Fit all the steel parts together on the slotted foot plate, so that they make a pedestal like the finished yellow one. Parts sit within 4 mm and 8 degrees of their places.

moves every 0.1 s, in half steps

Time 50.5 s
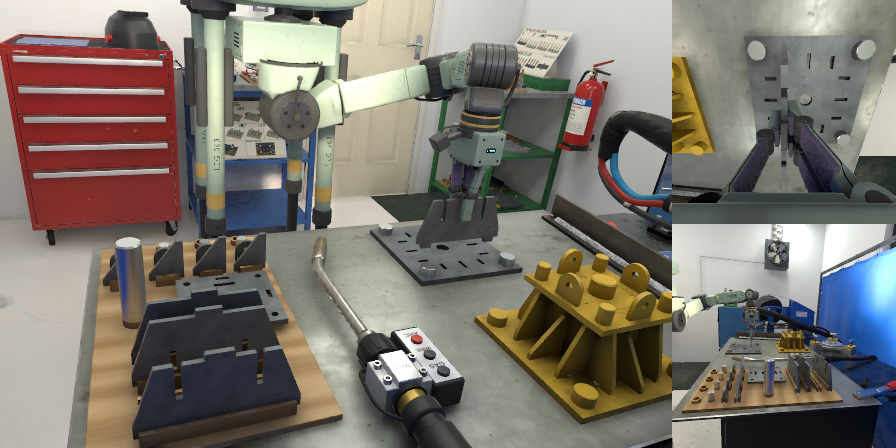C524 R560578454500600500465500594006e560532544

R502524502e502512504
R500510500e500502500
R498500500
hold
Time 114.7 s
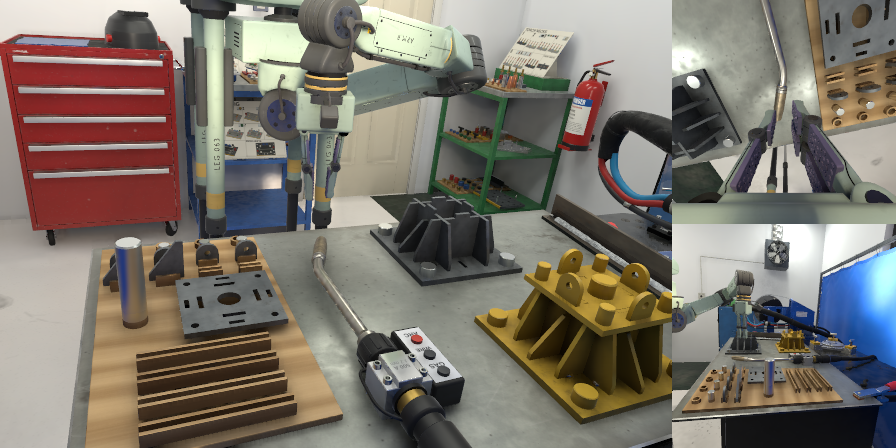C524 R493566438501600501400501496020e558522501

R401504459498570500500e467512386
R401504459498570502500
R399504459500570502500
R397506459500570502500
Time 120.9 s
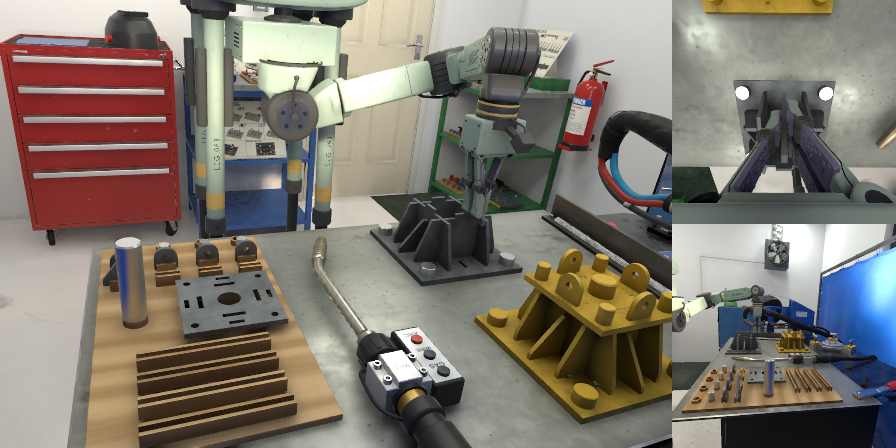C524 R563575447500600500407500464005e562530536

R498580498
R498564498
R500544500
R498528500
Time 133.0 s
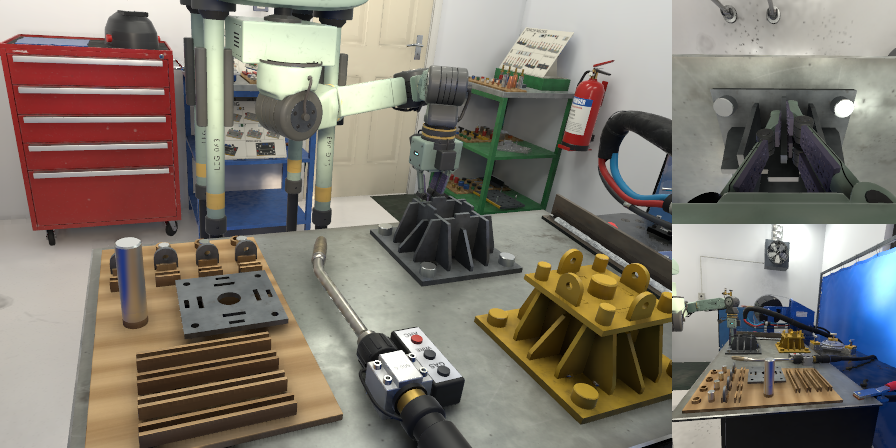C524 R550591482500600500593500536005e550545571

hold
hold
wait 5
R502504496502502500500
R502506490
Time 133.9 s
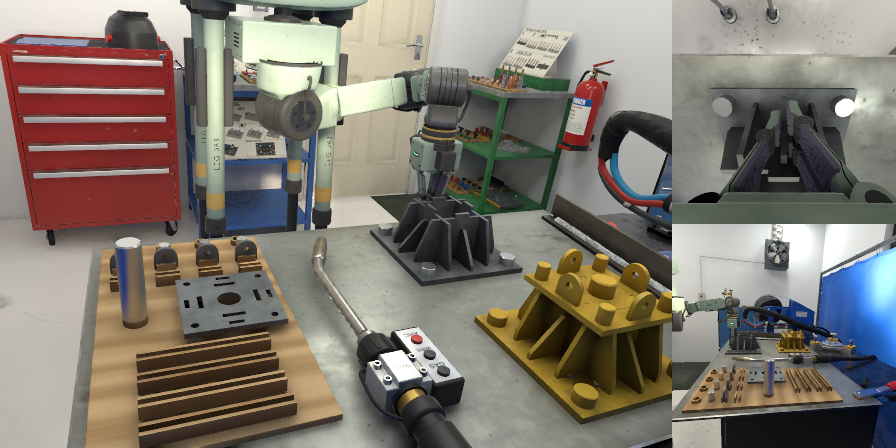C524 R550591482500600500593500536005e550544571

R502508492
R500508498
R500508500
R500508500
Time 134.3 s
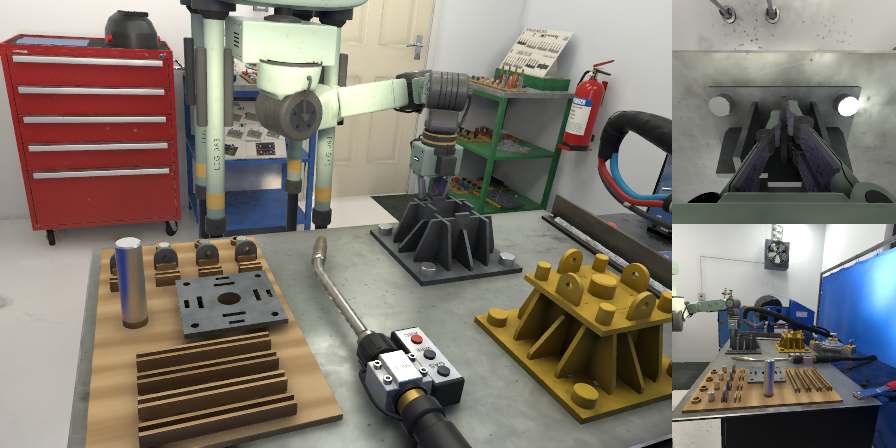C524 R550593481500600501594500535005e551545570

R500508500
R500508500
R500508500
R500506500
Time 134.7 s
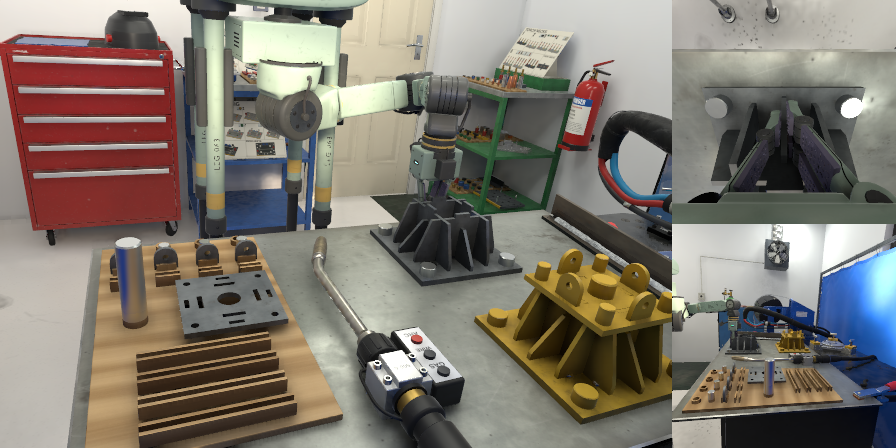C524 R550595481500600501594500535005e551546570

hold
hold
R500502500500502502511
hold
R500502500500500500500
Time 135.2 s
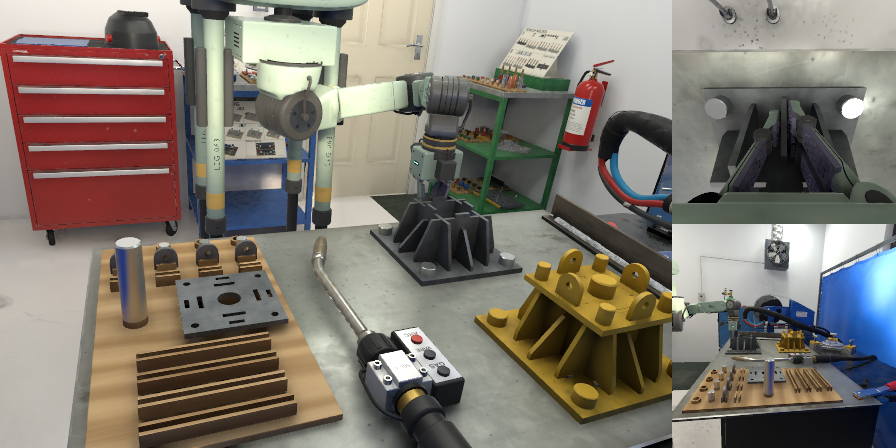C524 R550595481499600501594500535014e551546570

hold
hold
hold
R500488500
R498474500
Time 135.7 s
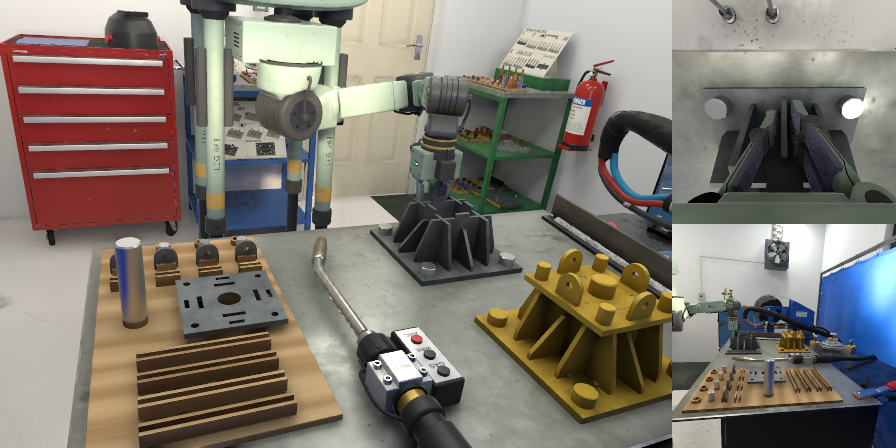C524 R550595481500600501594500535017e551546570

R500450500
R500430500e496456496
R500410500
R496398496
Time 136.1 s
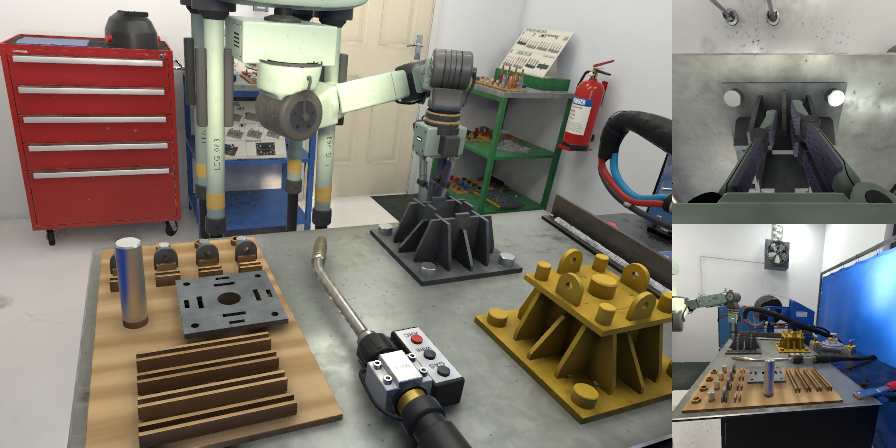C524 R550581481500600501594500535017e550538569

R482410476500504500500
R461430452500510500540
R443466431502516500540e527456426
R431490417500522502540e531464410
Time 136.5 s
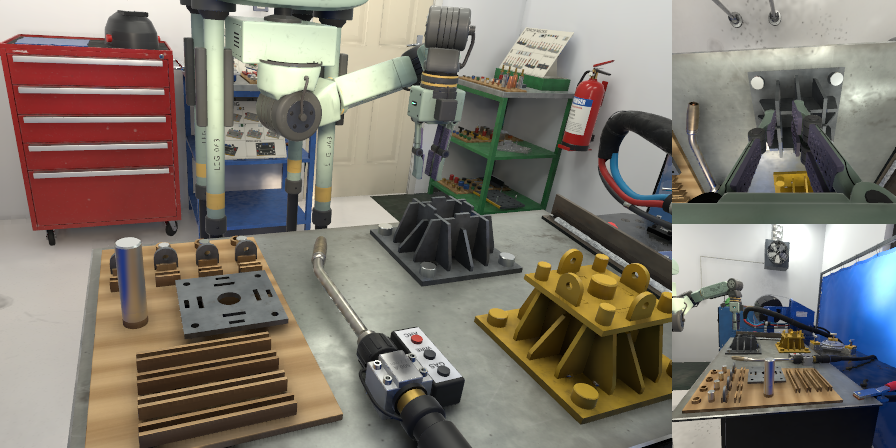C524 R543566472500600501596499529023e554528558

R427508415500524502540e531474404
R427512413498524500540e527480398
R425516411500524500540e523480390
R427518413498524502540e515484388
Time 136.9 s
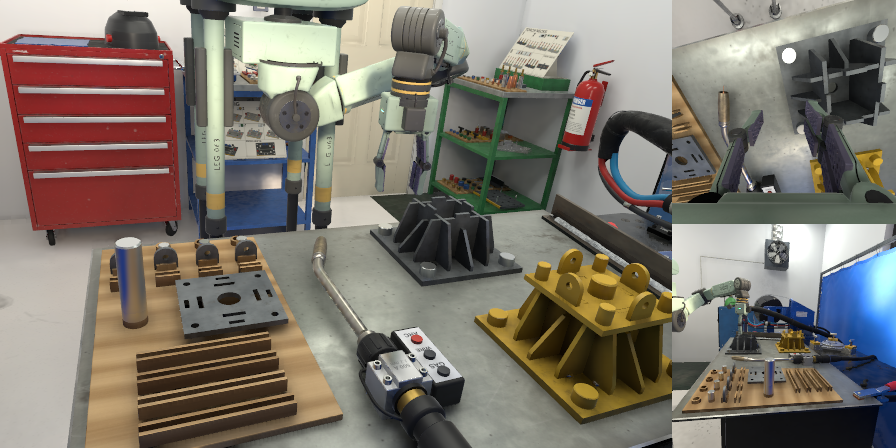C524 R528568455501600501599499512058e559523537

R427518413498522502500
R427518413498524500500
R427518411498524500500
R427518413498524500500e496526374
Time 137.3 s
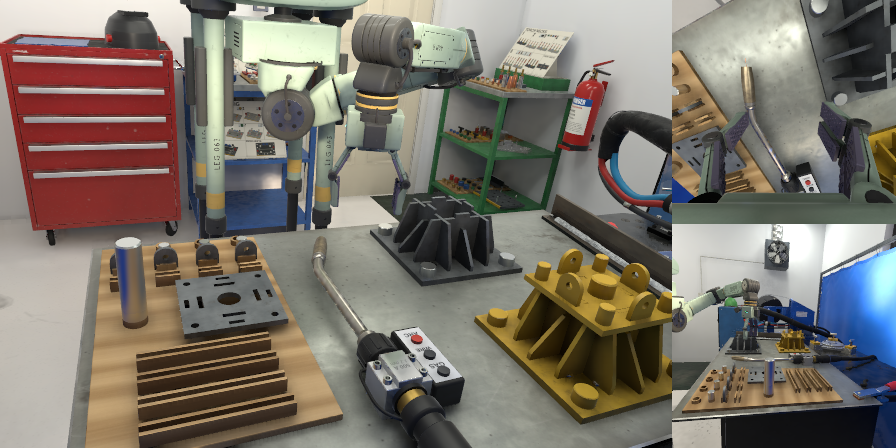C524 R513572437500600501600500496089e560520513

R427518413498524500500e488534372
R425518413498524502500
R427518413498522502500
R427518413498522500500
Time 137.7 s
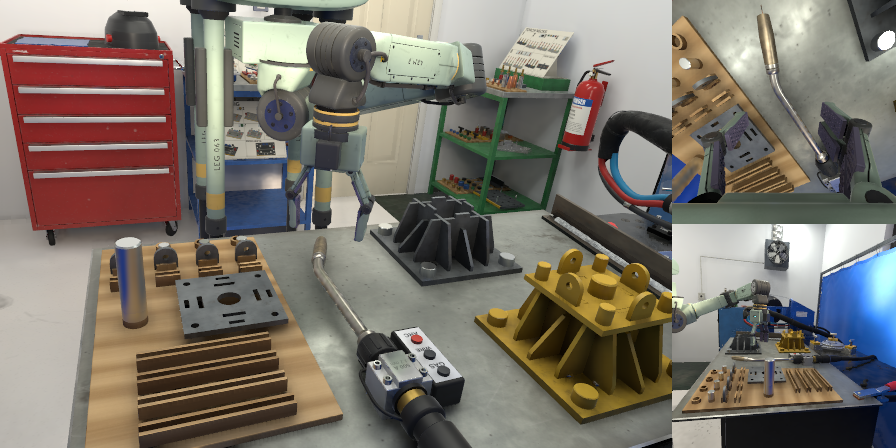C524 R498575419500600501598500479089e555525488

R429522413498524500500
R431528417498524500500
R437534425498520500500
R447540437498516500500
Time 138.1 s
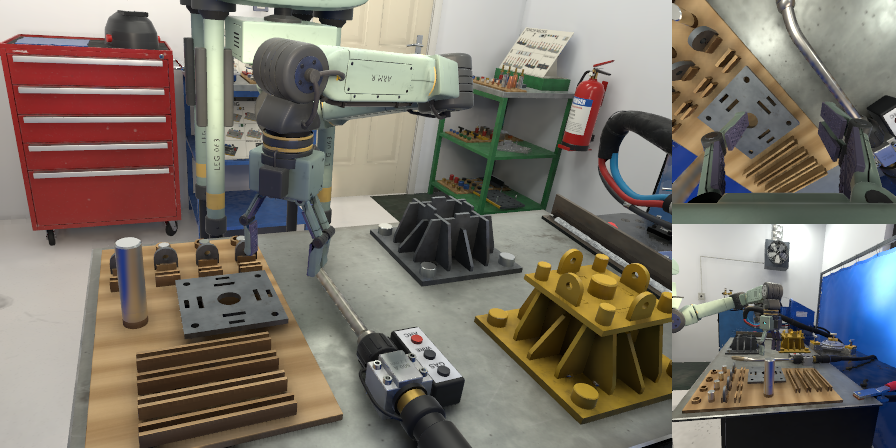C524 R484580402500600501593500464089e545528467

R467546458498510500500
R484550476
R496542490
R498528498
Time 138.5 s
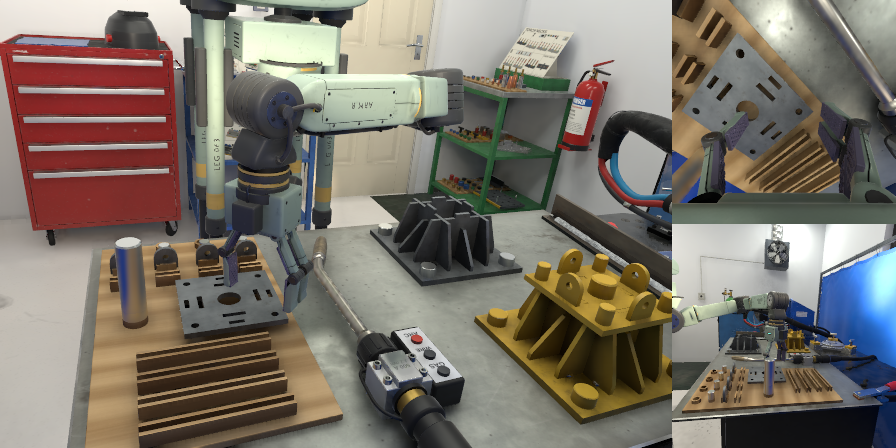C524 R479588396500600501591500460089e541532461

R500514500
R502504500498500500500
hold
hold
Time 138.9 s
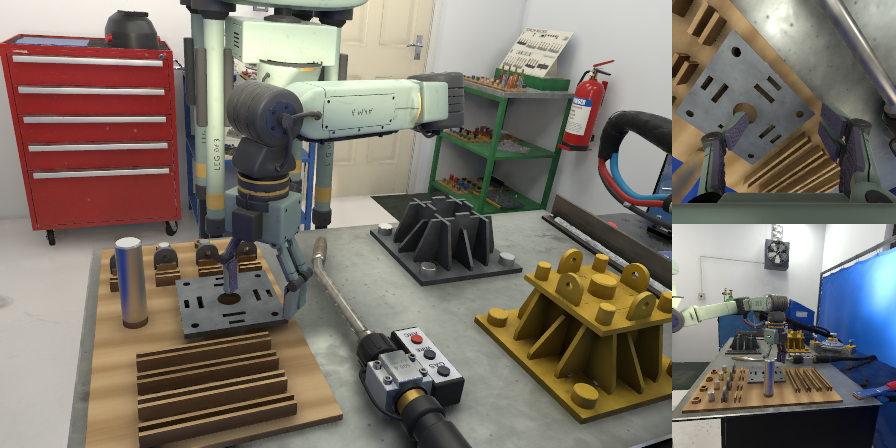C524 R479591396500600500592500460089e541533461

hold
R500506500
R500512500
R498518500
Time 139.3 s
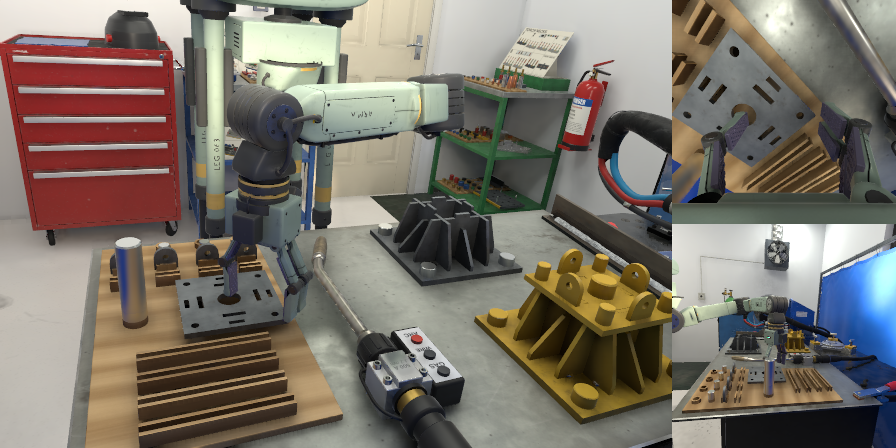C524 R479593396500600500592500460089e541534461

R498524500
R500522500
R502516500500502500460
R500508500500502500460
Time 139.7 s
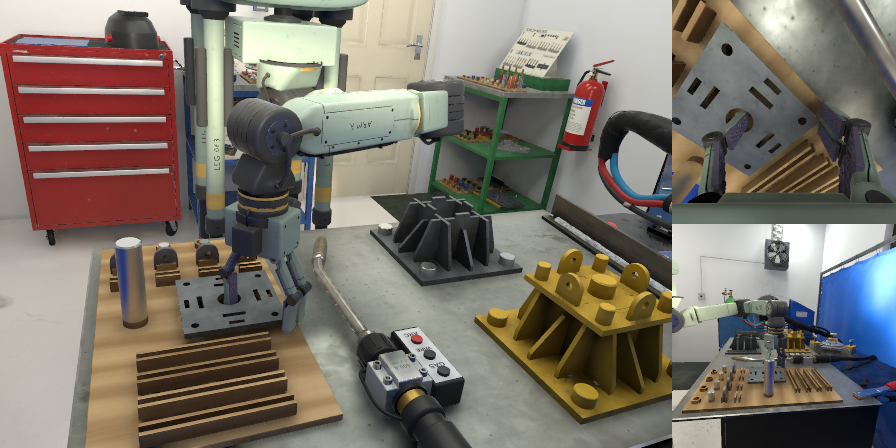C524 R479597396500600500591500459086e542536461

R500506500500500500460
R500502500500500500460
R500502500500500502490
R500502500500500502490
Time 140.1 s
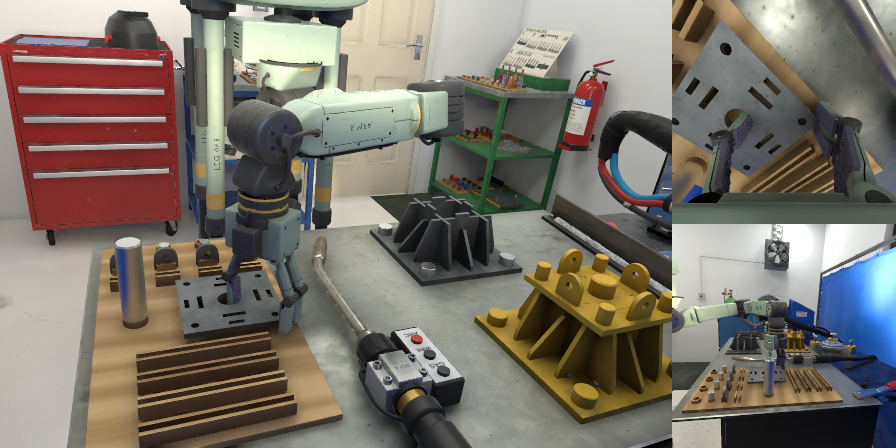C524 R479597396500600500591500459077e542536461

R500502500500500500490
hold
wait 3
R500492500
R500478500
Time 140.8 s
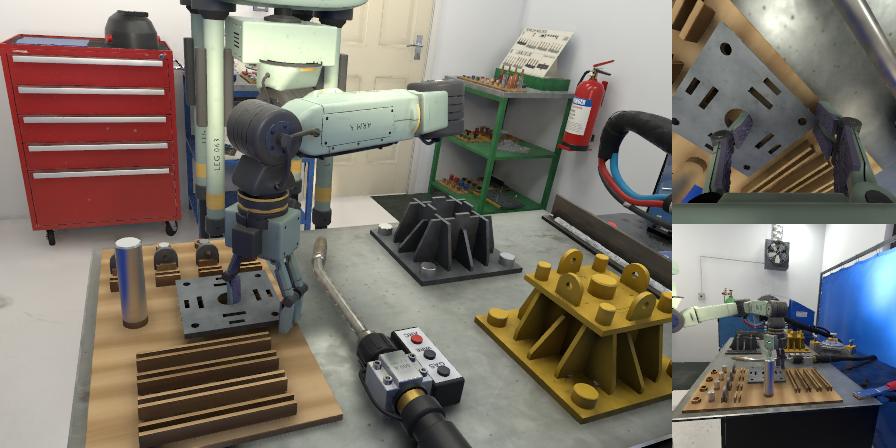C524 R479597396501600500591499459077e542536461

R502452502
R506428508500496504500
R524416526502484506500
R543422541502472504500
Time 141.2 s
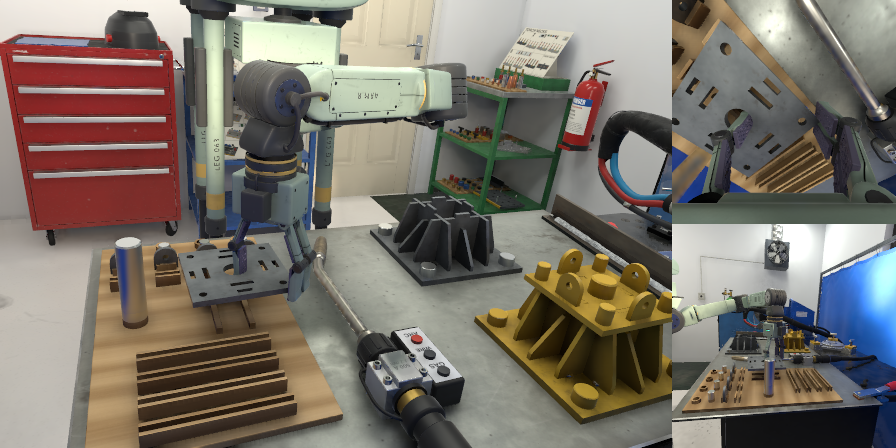C524 R482583399501600500594499466077e543530464

R559438557502464502500e539460572
R565456565502462502500
R573468569502460504500
R571476569502460504500
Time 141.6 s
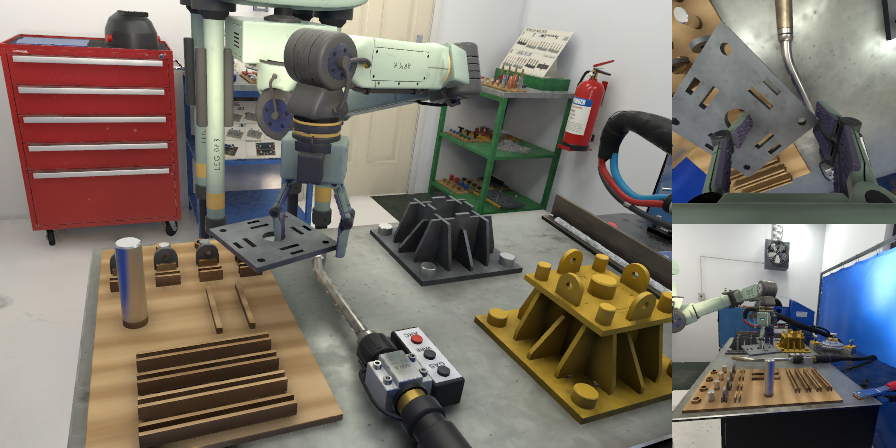C524 R496576412501600500600499493077e551524480

R571482569502460504500
R573482571500460502500
R575482571500460502500
R575484573502460504500e521492606
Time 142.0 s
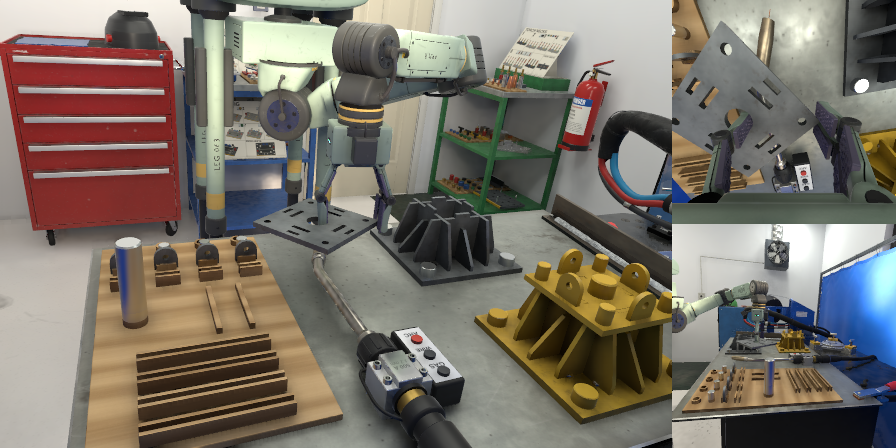C524 R509574425501600500598499518077e558522500

R571484571502460504500
R573484571500460504500
R571482569498462502500
R573484571500460502500
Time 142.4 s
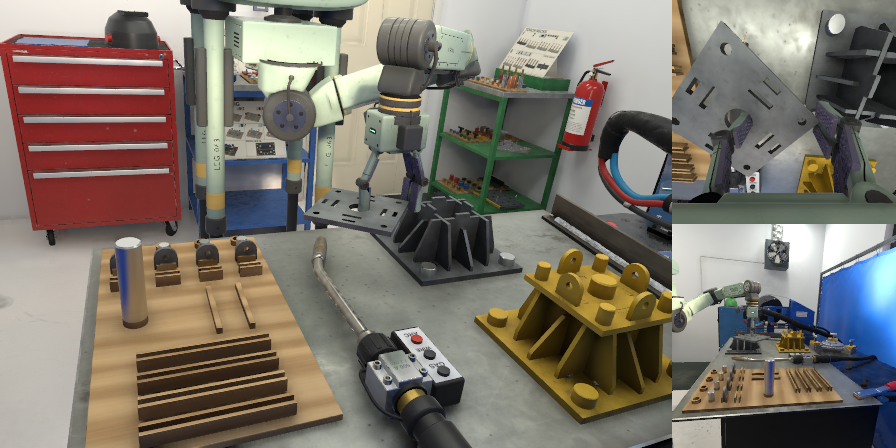C524 R526571442501600500588499548077e560521522

R571482569500460504500
R573484569500460504500e487504598
R573484569498462502500e481502596
R573484571498460500500e477504592
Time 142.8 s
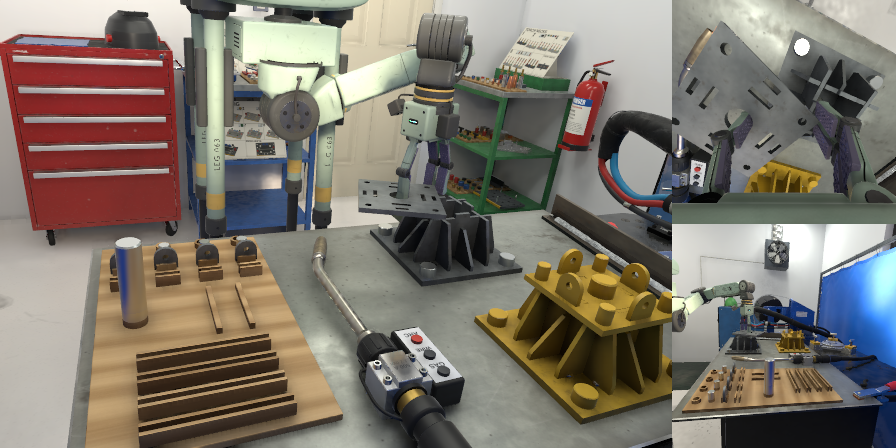C524 R541569456501600501571499571077e558522541

R571484571498460502500e475508586
R571488569498462502500e473508578
R569494565498464502500e473508570
R565502561498466502500
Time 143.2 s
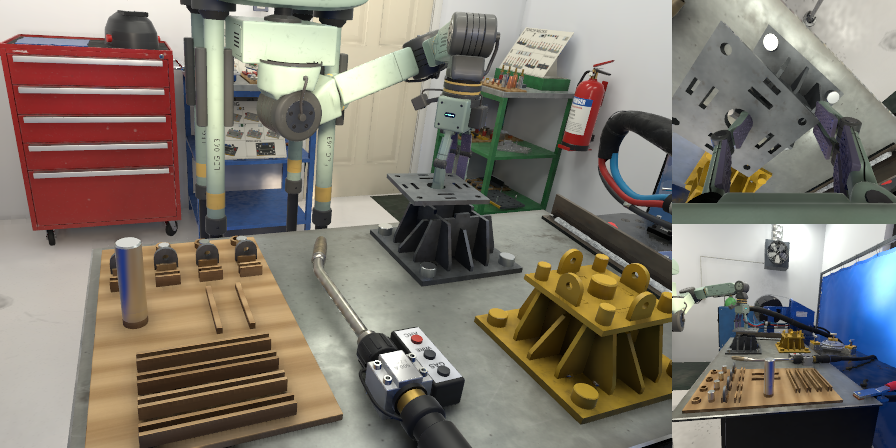C524 R555568470500600501549499587077e552523557

R551514549498476502500
R534522534498488500500
R518522518498496500500
R506516506
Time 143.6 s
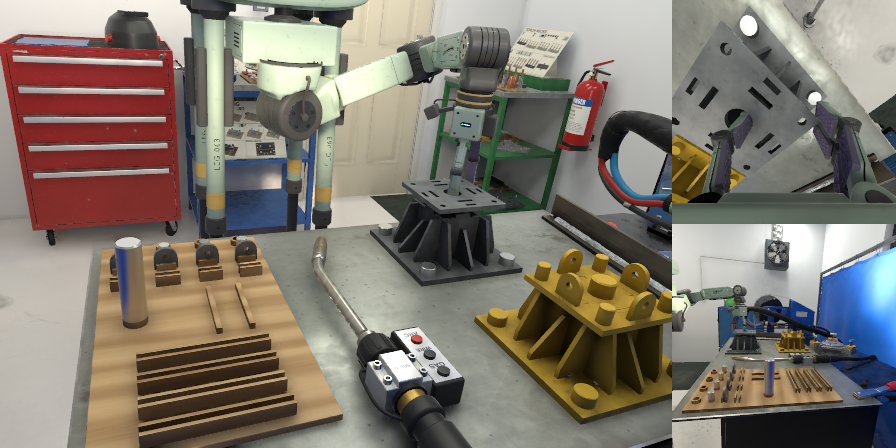C524 R562574477500600502541498591077e550526564

R500508500
R498498498
hold
hold
R498494500494500502500
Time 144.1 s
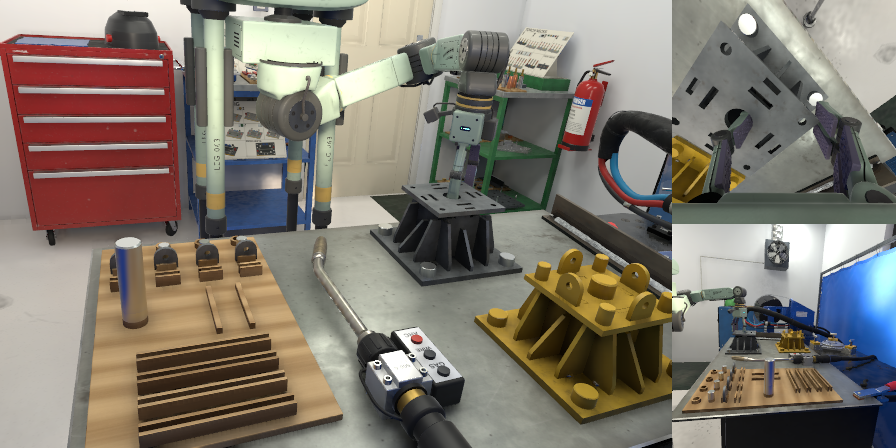C524 R562575477500600502541498591077e550527564

hold
hold
hold
hold
R500500500
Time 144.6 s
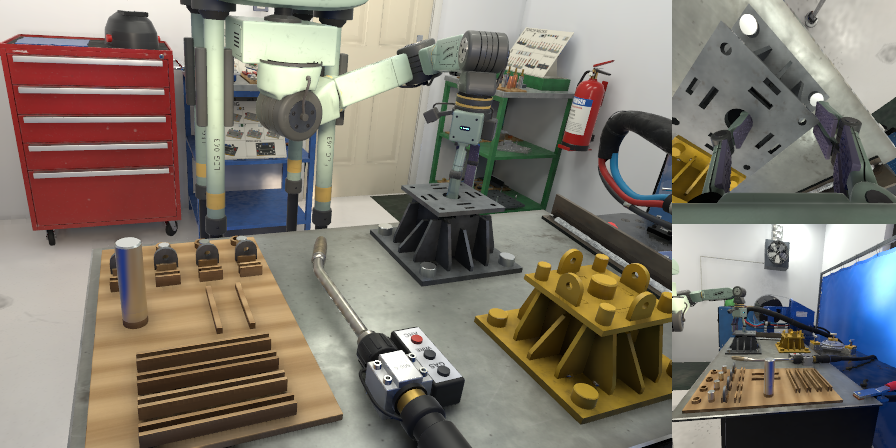C524 R562575477500600501541500591077e550528565

R500506498
R498506498
R498502500
R500502500
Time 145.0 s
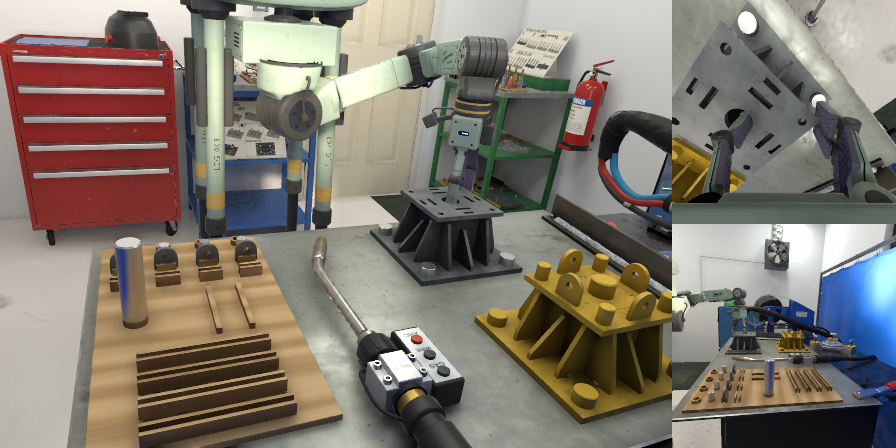C524 R562577476500600501541499591077e550529565

R500502500
R500502500
R498502500
R498500500
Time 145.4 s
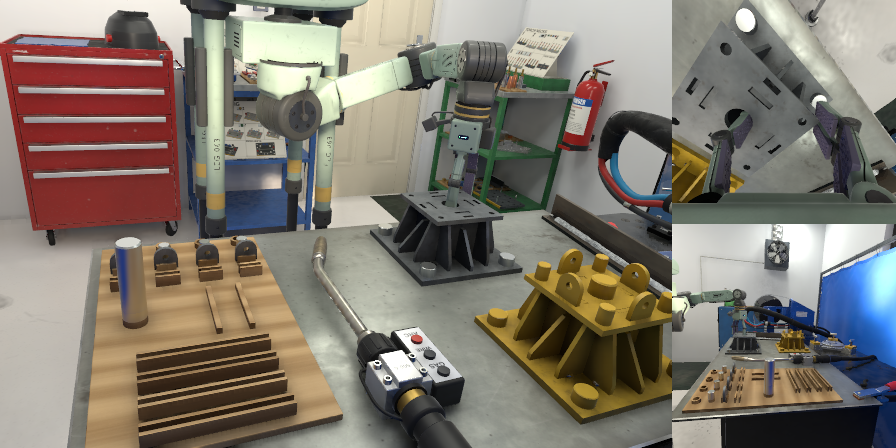C524 R562579476500600501541499591077e551530565

R498500500
hold
hold
hold
R500502498500500500510
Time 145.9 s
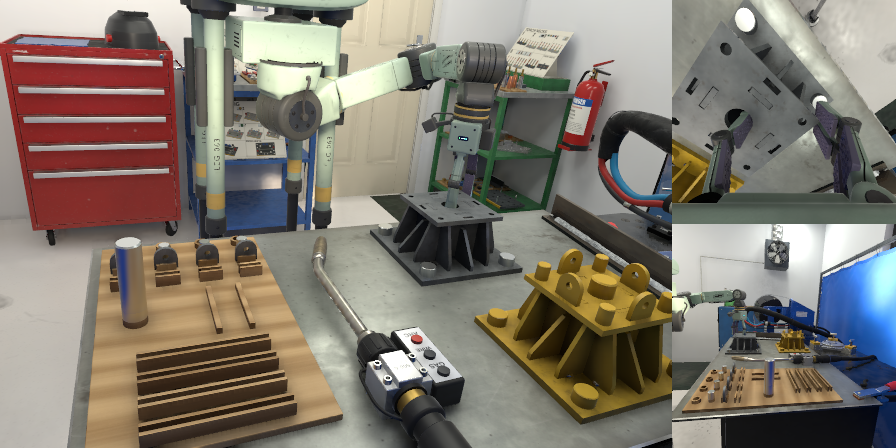C524 R562579476500600500541500591077e551530565

hold
R498502500
hold
hold
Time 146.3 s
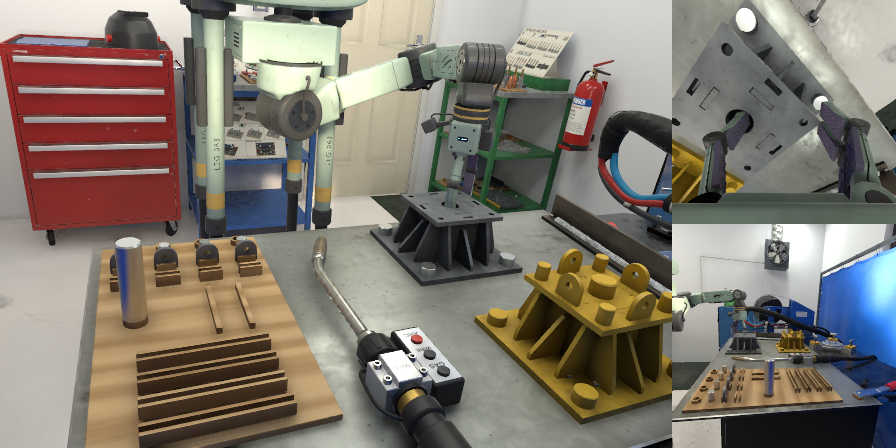C524 R561580476500600500541500591087e551530565

hold
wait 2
R500488500
R500474500
R496454498
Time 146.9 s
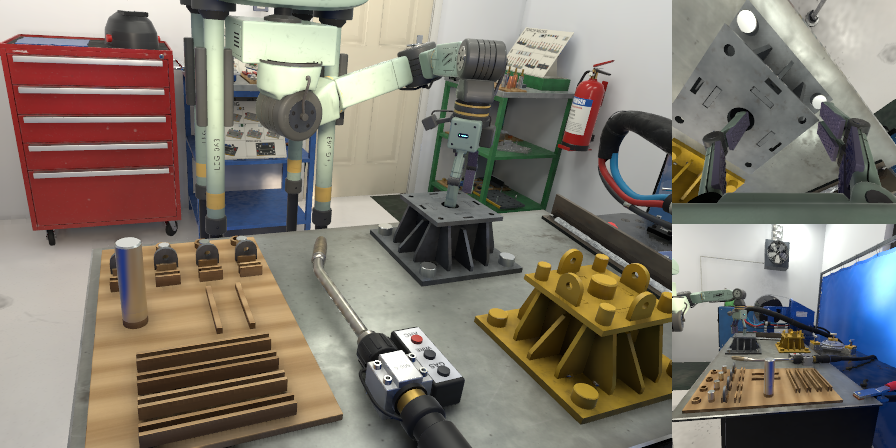C524 R562578476500600500541500591087e550529565

R488440492500500500460
R462442472500494500500e498456474
R433452453500490500500e501448458
R415468441500486500500e507454446
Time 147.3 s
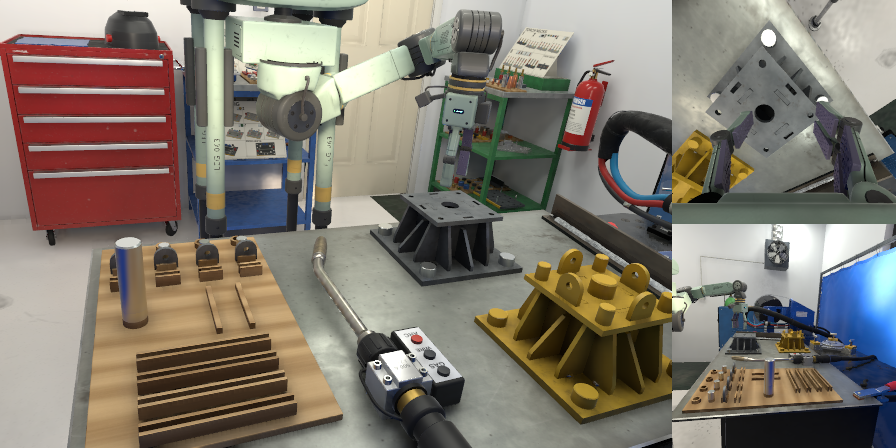C524 R554566471500600500537500593074e550521560

R409480437500484500500e523482434
R409490437500482502500e527492426
R407492435498482502500e531502416
R409494437498482502500e523494412
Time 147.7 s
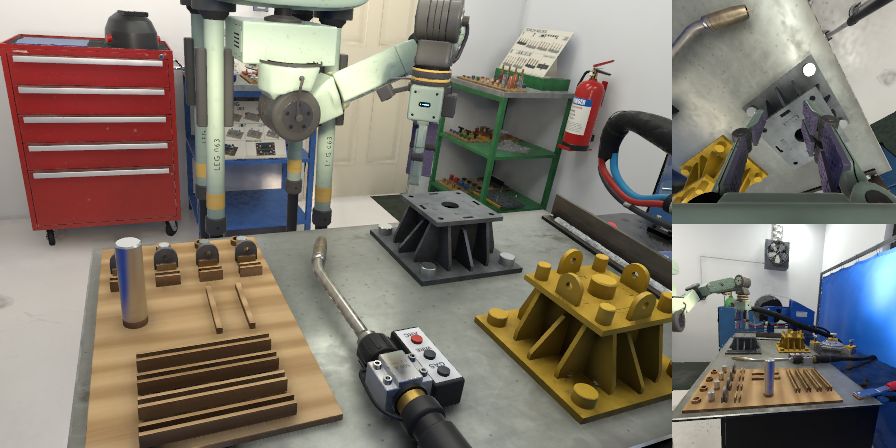C524 R536563458501600500526500597047e555517545

R407494437500484502500e523500400
R409494437500484500500e511486400
R409494437498484500500e505488398
R409492437498482502500e501494392
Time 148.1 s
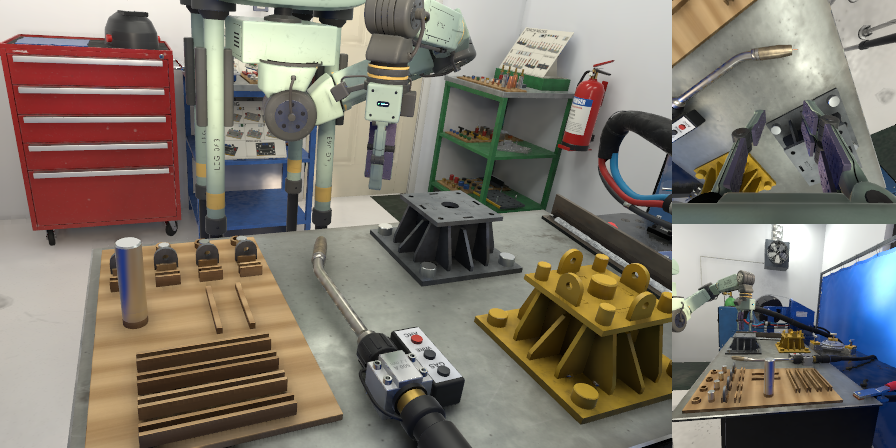C524 R517561445501600500514499599047e557515524

R407492435500482502500e498508380
R409494435500482502500e487502384
R411494437498482500500e479506384
R409494437498482500500e467494392
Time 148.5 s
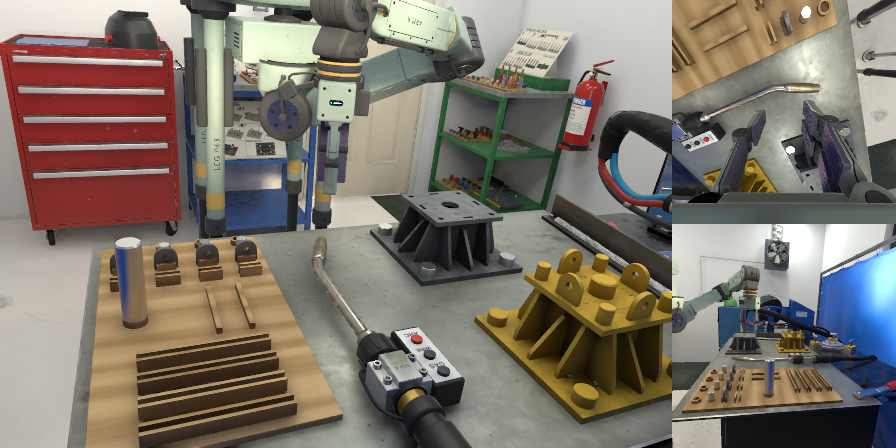C524 R498560432501600501501499600047e555515499

R409494437498484502500e461498394
R409494437498484502500e455502397
R409494437498484500500e447500401
R409494437498482500500e441508401
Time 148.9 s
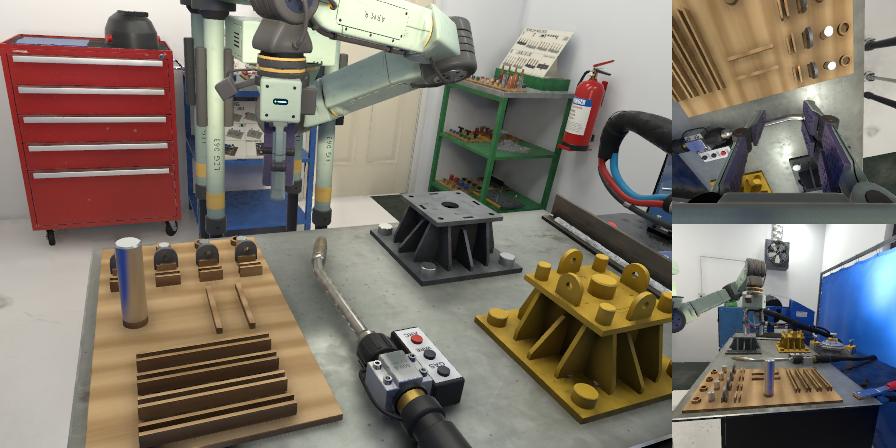C524 R479559419500600501489499599047e545515477

R409494437498482500500e435506409
R411494437500484502500
R409494435498484502500
R409496435498482500500
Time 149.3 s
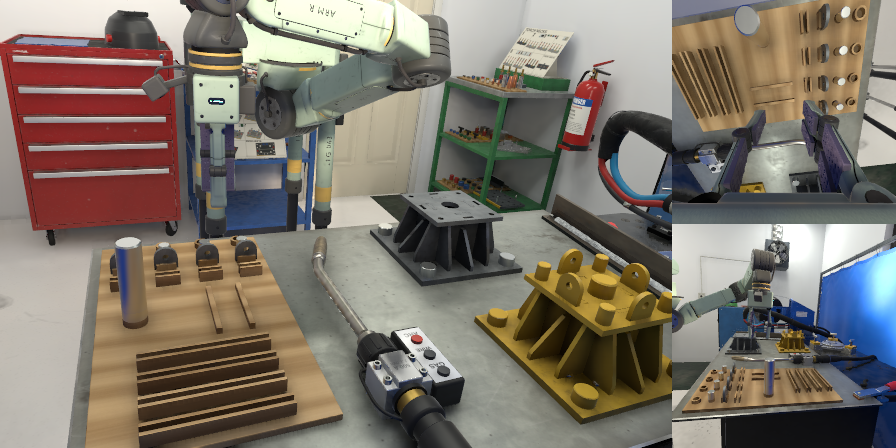C524 R460557406500600501477499597047e530514459

R409500437498482500500
R419506443498486500500
R431514449498488500500
R447524461498492500500
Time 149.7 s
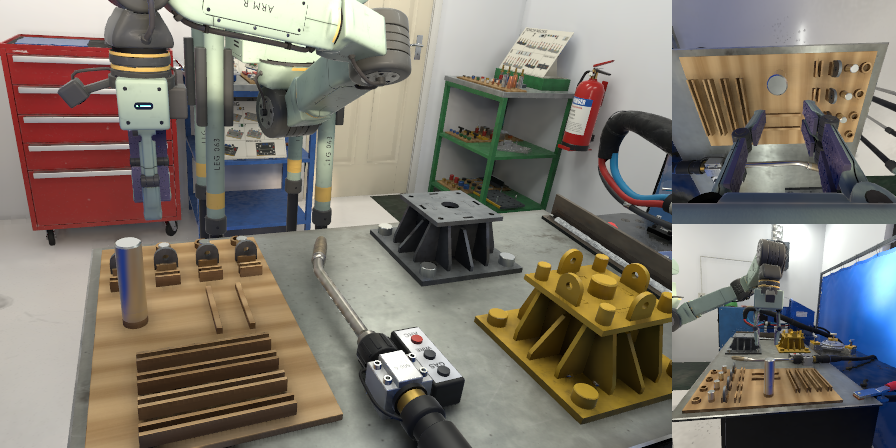C524 R443558394501600501466499594047e513514448

R464532472498496502500
R484530484
R496522494
R500512498498500500500
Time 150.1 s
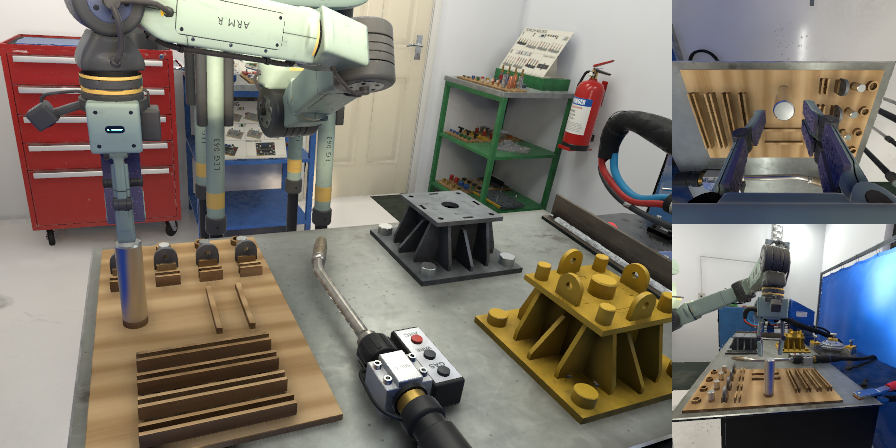C524 R438564390500600501464499593047e508517444

hold
R500500500
hold
hold
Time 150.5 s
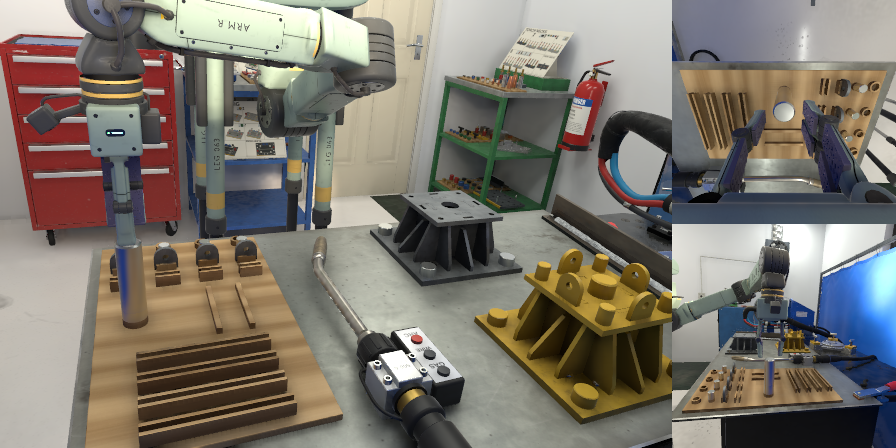C524 R438565390500600500464500593047e509517444

hold
R500506500
R500514500
R500526500
R500530500
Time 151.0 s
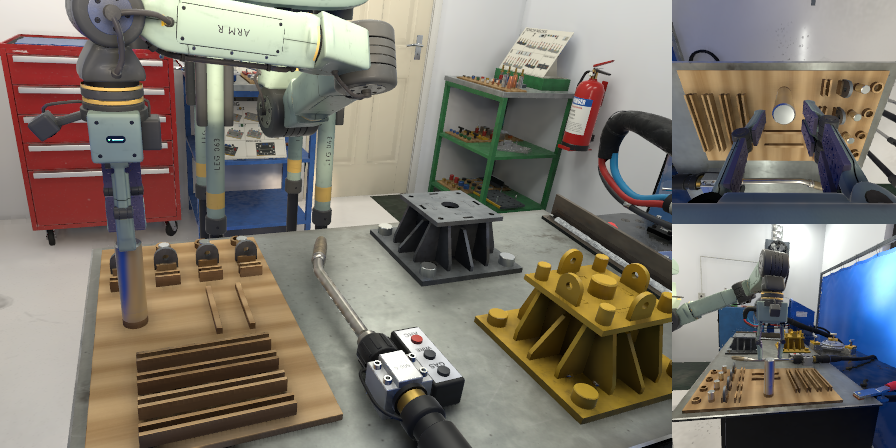C524 R438567390500600500464500593047e509518444

R500528500
R500520500500500500460
R500512500500500500460
R500506500500500500460
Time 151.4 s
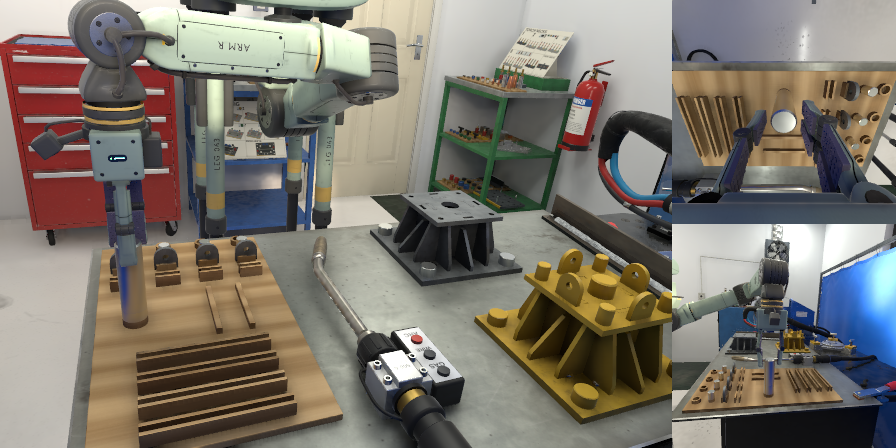C524 R438572390500600500464500593042e510520443

R500502500500500500460
R500500500500500500466
hold
hold
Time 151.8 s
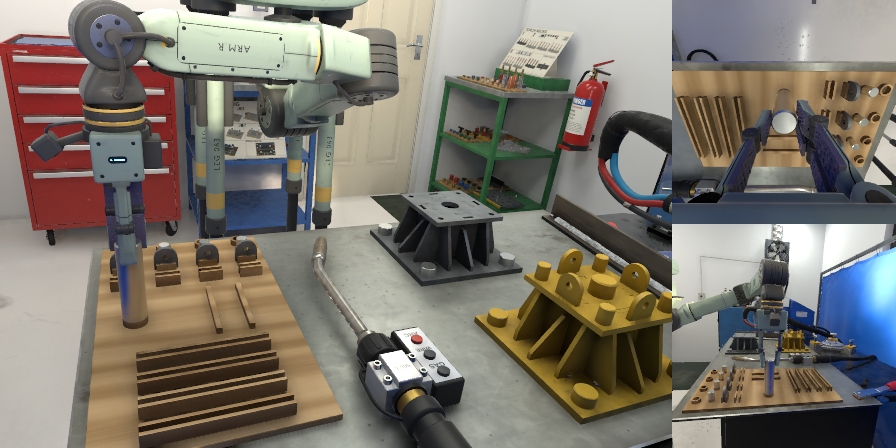C524 R438572390500600500464500593031e510520443

R500490500
R502476502
R504452502
R512434508
